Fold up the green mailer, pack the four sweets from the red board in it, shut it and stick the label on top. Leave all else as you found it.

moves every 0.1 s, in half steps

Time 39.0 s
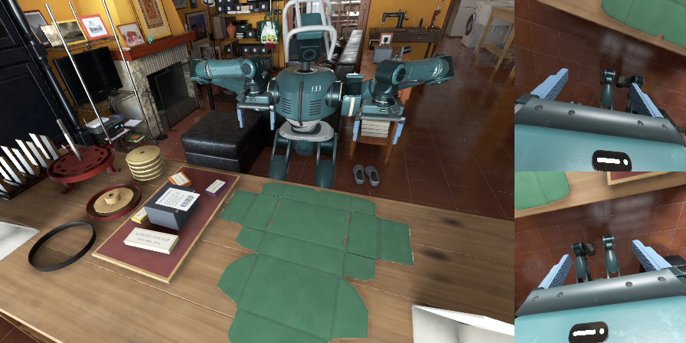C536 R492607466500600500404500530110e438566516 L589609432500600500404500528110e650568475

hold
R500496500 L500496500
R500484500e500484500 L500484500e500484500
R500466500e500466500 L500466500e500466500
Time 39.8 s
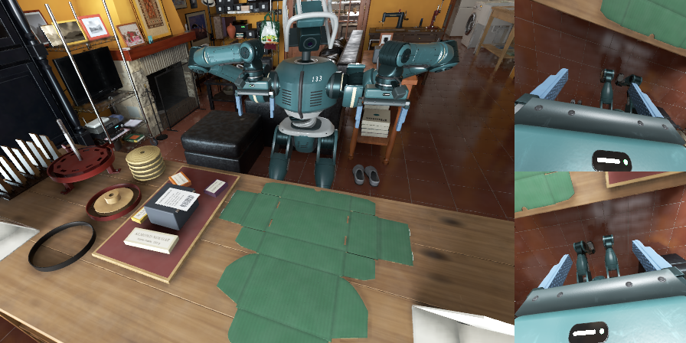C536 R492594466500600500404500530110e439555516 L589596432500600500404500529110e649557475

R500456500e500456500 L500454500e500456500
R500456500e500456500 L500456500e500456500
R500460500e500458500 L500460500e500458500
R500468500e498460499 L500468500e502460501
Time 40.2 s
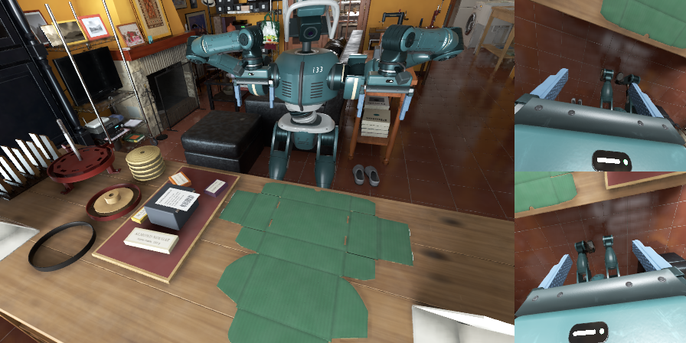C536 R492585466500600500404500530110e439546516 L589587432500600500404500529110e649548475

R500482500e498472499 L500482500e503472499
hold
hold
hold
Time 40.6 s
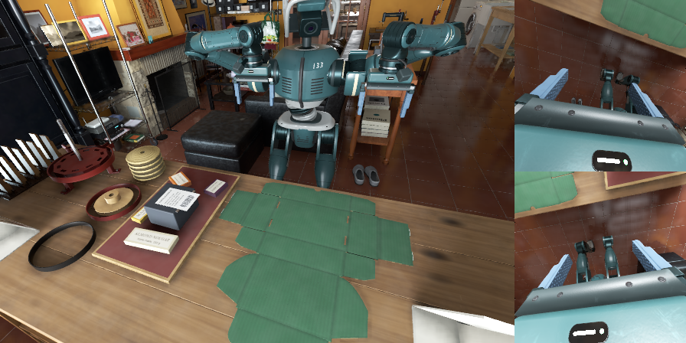C536 R492584466500600500404500530110e438543516 L590586432500600500404500528110e650544475

hold
hold
B500502500
L500500500 B501505499
B503510498
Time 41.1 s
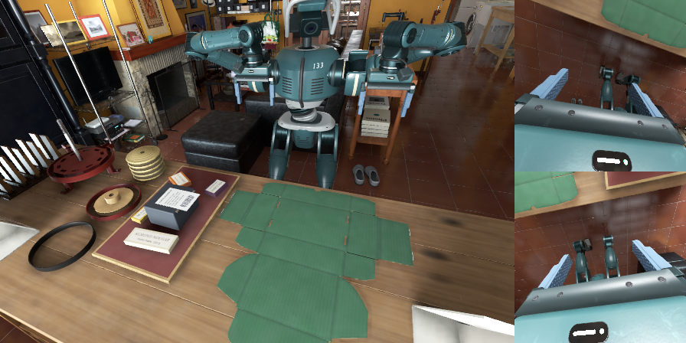C536 R492584466500600500405500530110e439543516 L590586432500600500404500529110e650544474

B504515498
B505520498
B506524497
B507528496
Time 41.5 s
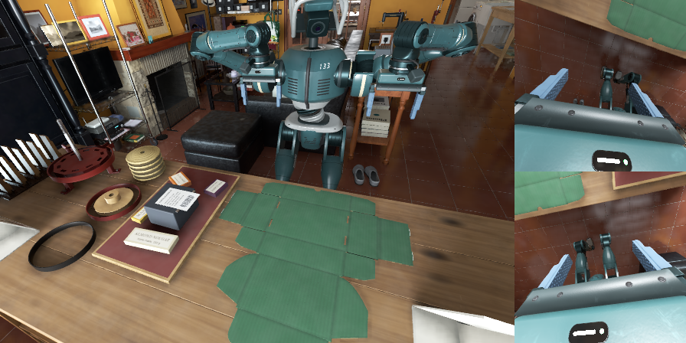C536 R497584463500600500405500530110e445543513 L595586428500600500404500529110e657544469

B508531495
B509534495
B509536495
B510537495
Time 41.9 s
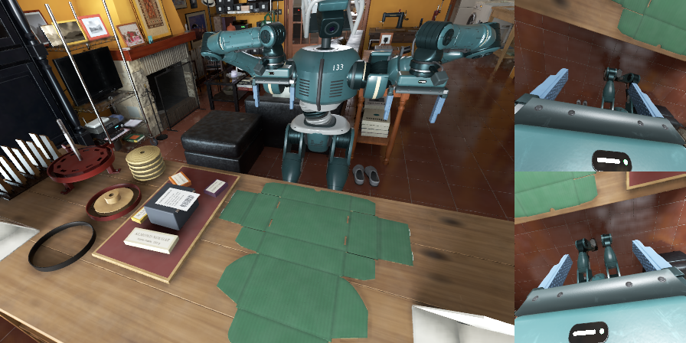C536 R509584455500600500405500532110e457543507 L606586419500600500405500531110e668544460

B510538495
B510539495
B510539495
B510537495
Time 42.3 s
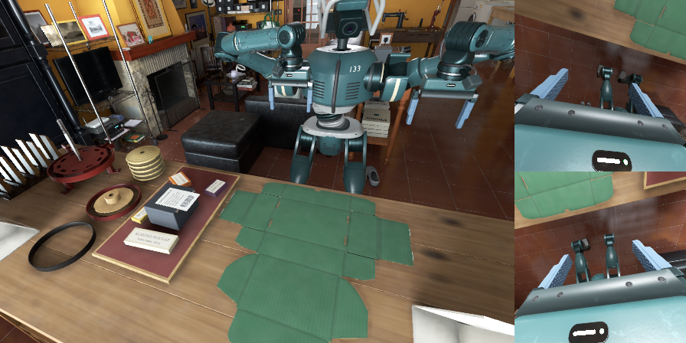C536 R522584447500600500406500533110e471543499 L619586409500600500405500532110e681544450

B509535495
B508533495
B508531495
B507527496
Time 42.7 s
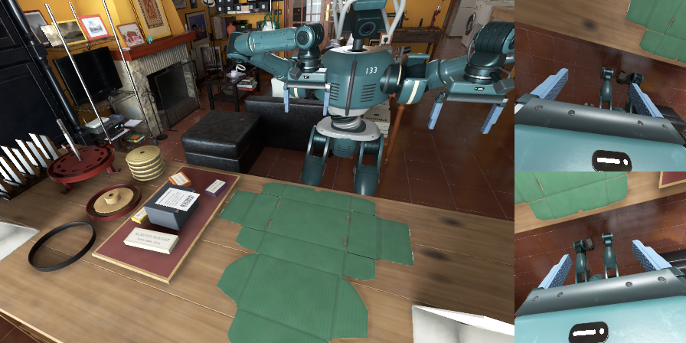C536 R532584441500600500406500534110e483543493 L628586402500600500406500533110e692544440

B506523497
B505519498
B504515498
B502510498
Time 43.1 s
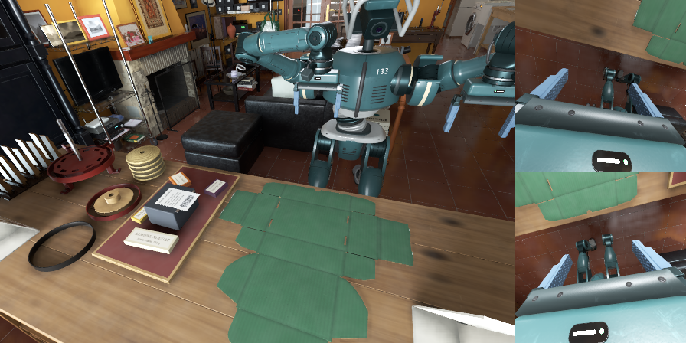C536 R540584435500600500406500535110e490543489 L636586395500600500406500534110e698544434

hold
hold
hold
hold
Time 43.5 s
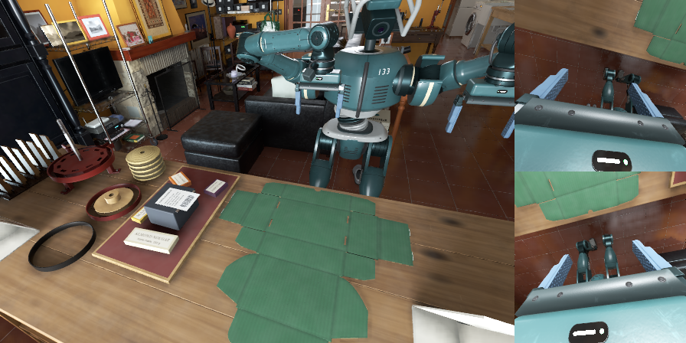C536 R540584435500600500406500535110e490543488 L636586395500600500406500534110e699544434

hold
hold
hold
R464524473495500502460 L467526470495500502460
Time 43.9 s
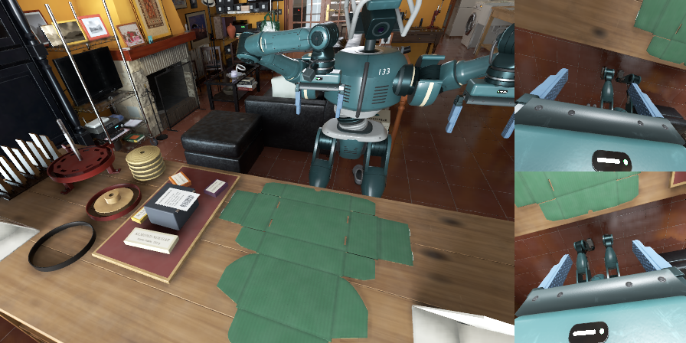C536 R540584435500600499406500535110e490543488 L636586395500600499406500534109e699544434

R429548447489500504460 L435552439487500505460
R409562434487500505460 L418566423484500506460
R411558435485500504460 L417564424484500506460e432504455
R413556435485500504460 L419564425484500506460e429506458
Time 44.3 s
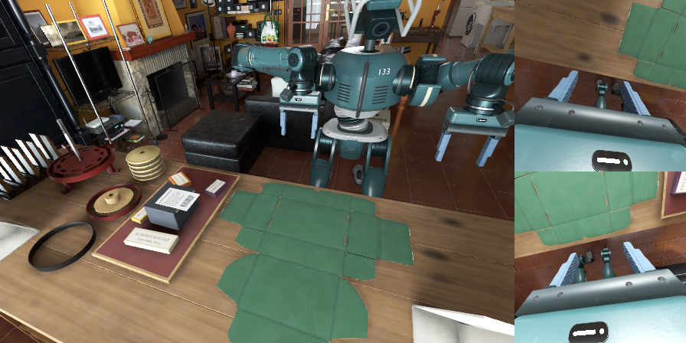C536 R524595423497600491406500535081e485551489 L621597381496599490406500534078e687545425

R411556435485500504460 L417564424484500506460e426512459
R411558435484500506460 L418566423483500508460e425520461
R413558435484500506460 L418564423482500507460
R413558435484500506460e493528495 L418564423482500507460
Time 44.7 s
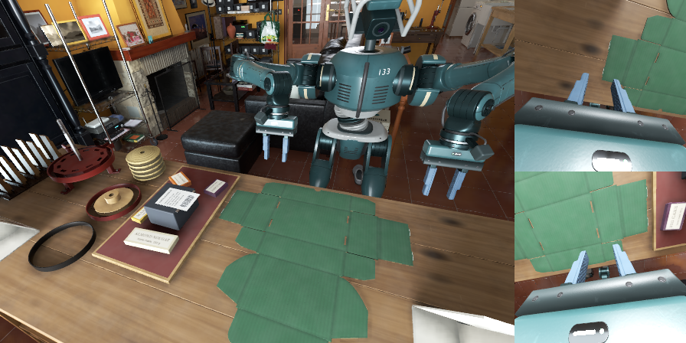C536 R503608409493598480406500535041e482558490 L602612364492597478406500535037e671549417

R412558433485500504460 L418564423483500508460
R412556433485500504464 L418564423483500508467
R413556434486500507500 L418564423482500507500
R413556434484500506500 L418562423482500505500
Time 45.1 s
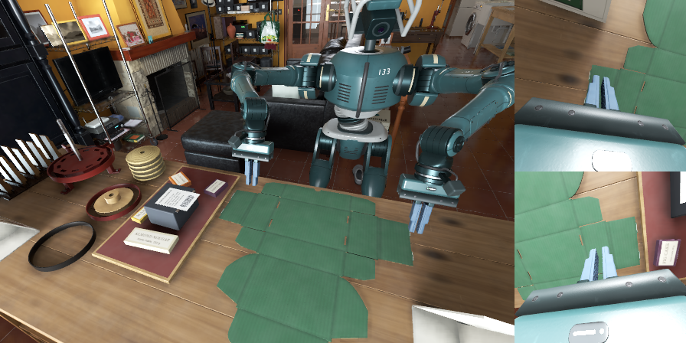C536 R486619397489595472407500536009e482565486 L587624350488594468406500535006e653559411

R413558434485500504500 L425558428484500506500
R412558433485500504500 L450536454489500504500
R419552436484500506500 L481514483
R450532460
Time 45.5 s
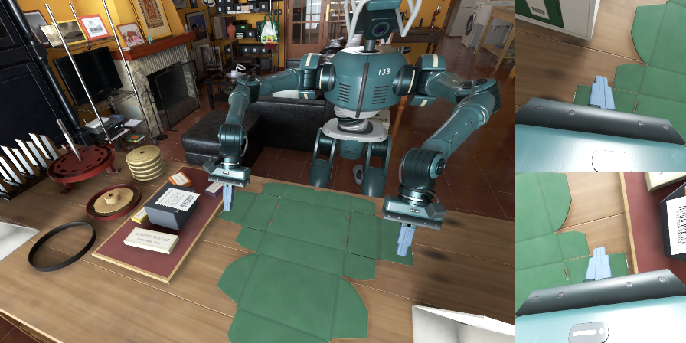C536 R466632383486591462406500535000e486575478 L577632340486591462406500535000e640568410

R483510484
R500498496
hold
hold
hold
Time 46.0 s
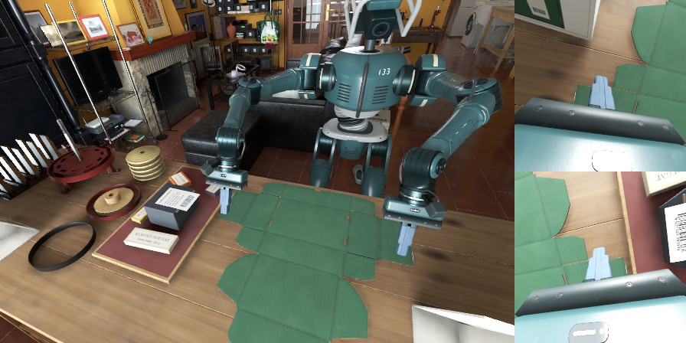C536 R465632382485591461406500535000e487576477 L577632340486591461406500535000e640568410

R499532497 L500532496
R495562496 L501562494
R496576494 L501576494
R497562497 L501562494
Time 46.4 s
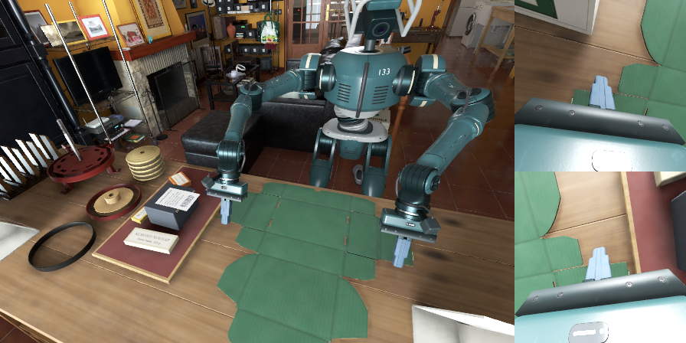C536 R465644381485591461406500535000e488581475 L577644339486591461406500535000e638574410

R501548498 L502546496
R498534499 L500534500
R500518500 L498518499
L497512501500502500500
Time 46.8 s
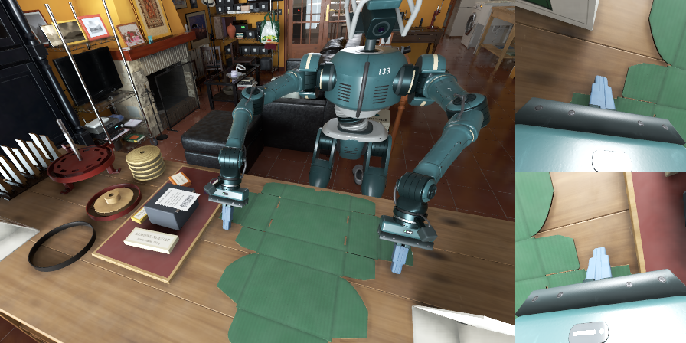C536 R465648381485591460407500535000e489585474 L577648339486591461406500535000e637578410

hold
hold
hold
R505514513 L503512512
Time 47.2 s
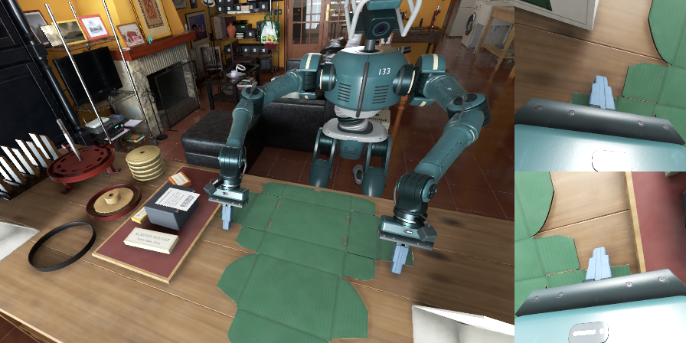C536 R465648381485591460407500535000e489585474 L577648339485591460406500535000e637578410

R511512529 L511512531
R520512555 L521512557e545458496
R528512576505498498500 L530512581505498498500e556458496
R530512587e453476573 L534512591e564468498
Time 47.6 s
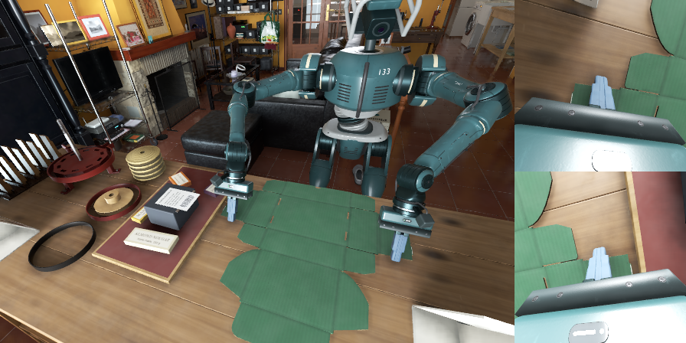C536 R468648391485590459406500535000e482582484 L581648349485590459406500535000e646571409

R531512588505498498500e461476570 L533510593505498498500
R531512588 L536510597e557476503
R533512589 L536510597505498498500e557490503
R531510588 L536510592e555496504
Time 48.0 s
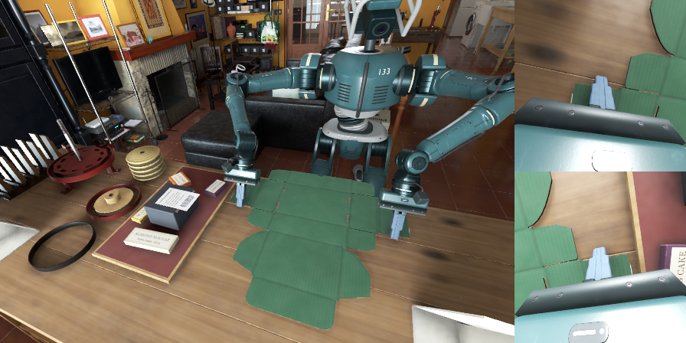C536 R475648407485590459406500534000e474578498 L588648366485590459406500534000e658566410

R530506581505498498500 L531504583505498498540
R519478552 L519478547505498498540
R515450520 L504446506507498499540
R545444511498500499500 L492422479510490507540
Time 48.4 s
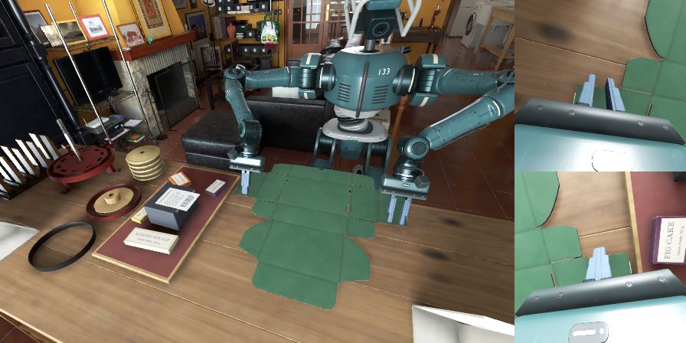C536 R479642415486591460406500533000e471576508 L590641373485591461405499532025e665562411

R586468527493500501500 L491424476516476518540
R609486541492500503500 L491444485527454534532
R614494543490500502500 L492466494538438547500
R619500543490500502500 L494480499547430551500e538520503
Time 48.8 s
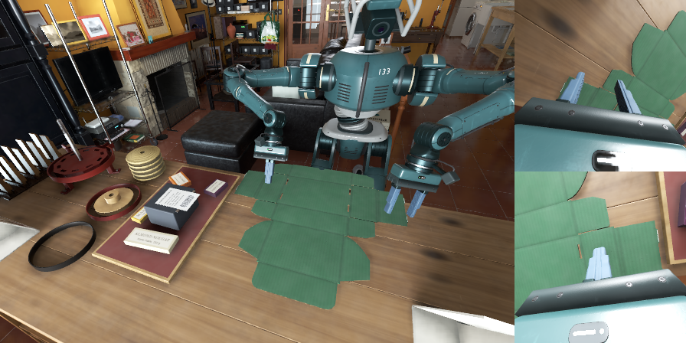C536 R502639423484587454406500533000e471575510 L588631371472592474405470495060e670562412

R620502544490500502500 L493484501552428551500
R618500545490500502500e516494448 L492482503556430546500
R614502543490500502500e523496433 L492482503561434544500
R603510539492500503500e529508423 L492482503566438540500
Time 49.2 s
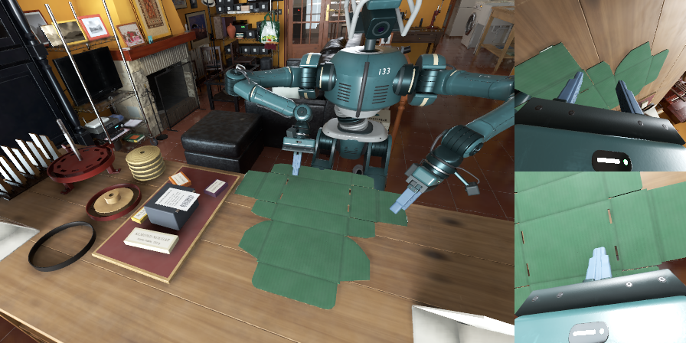C536 R526639432481583448406500533000e474574500 L587627371450586493436458436061e677567413

R584522532495500502500 L494482504570440535500
R549534517 L494480504576444531500
R518542508 L495480502580446526500
R502536501 L494480504584450522500
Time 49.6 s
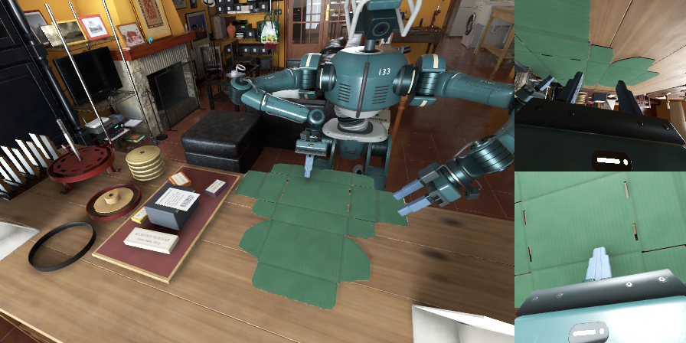C536 R535646435481582446406499533000e479579489 L586623372432572513476495403061e680574413

R500524500 L494478504587454516500
R500516500 L497478503589458511500
R498518499 L495478502591460507500
R499520497501500498500 L496478500593464502500e481516494
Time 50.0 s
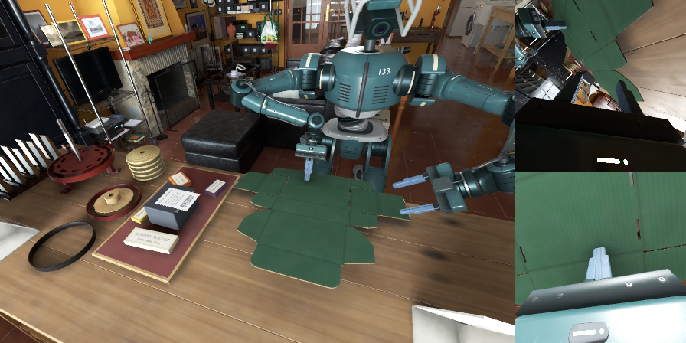C536 R535650435481582446406500533000e479582488 L585618372420551531504556417061e678580412

R498518495 L497482501592468499500e479514493
R499512497 L497506501571478496500
L500532500549484498500
L498528499524492500500
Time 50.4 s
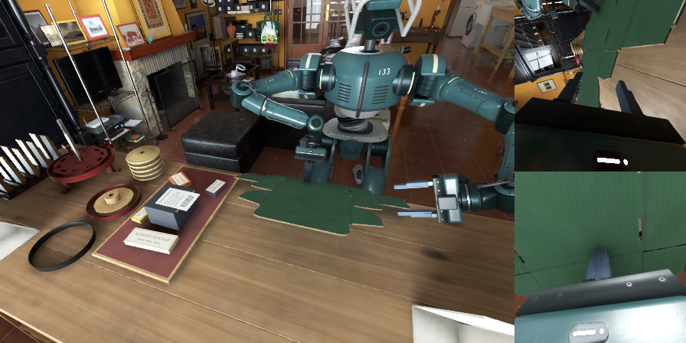C536 R535651434481582446406500533000e479583488 L585621372415536539516587453061e674584411

hold
L500500500
hold
hold
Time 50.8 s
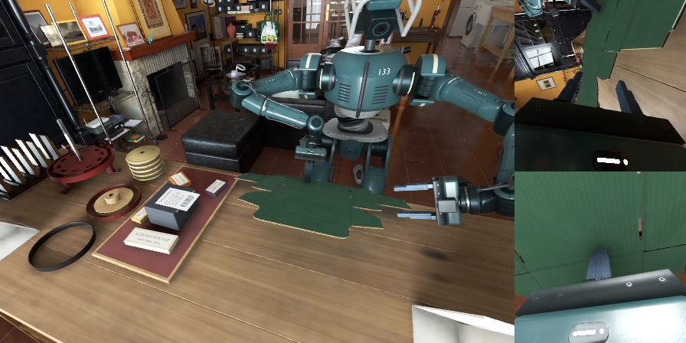C536 R535651434481582446406500533000e479583488 L585621372415536539515587454061e674585411

hold
L480506506493500501500
L459512515488500503500
L447518521
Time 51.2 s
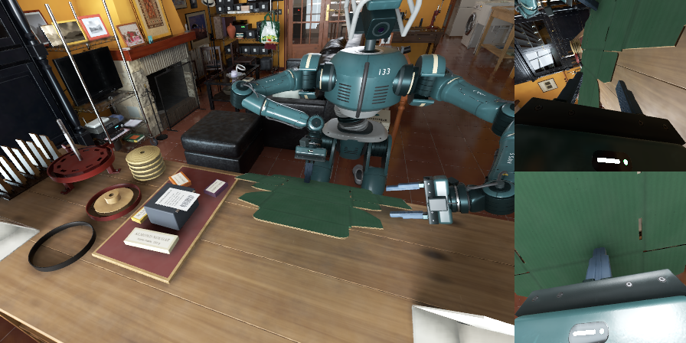C536 R535651434481582446406500533000e479583488 L579623374415537537514585449061e673586411

L449522521497500503500
L450522520
L454520519500500500500
L471512511
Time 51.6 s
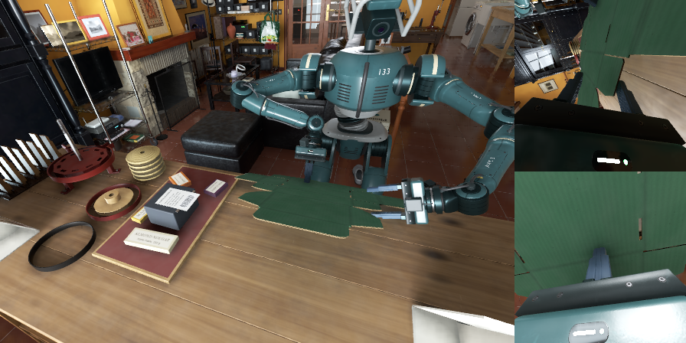C536 R535651434481582446406500533000e479583488 L569627379415536537513585448061e668589410

L489504504
hold
L500500500500500500460
L500500500500500500460
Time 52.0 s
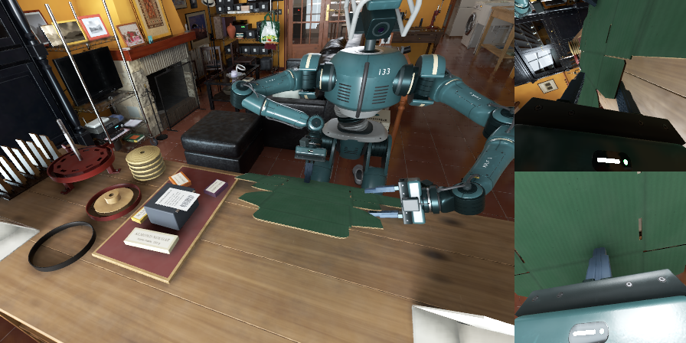C536 R535651434481582446406500533000e479583488 L569627379415536537513585448050e667589410

L500500500500500500460
L500500500500500500460
L500500500500500500463
hold
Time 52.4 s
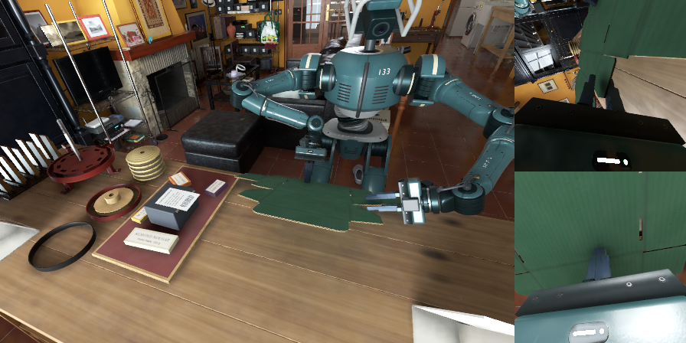C536 R535652434481582446406500533000e479583488 L569627379415536537514585448015e667589410

hold
hold
hold
hold
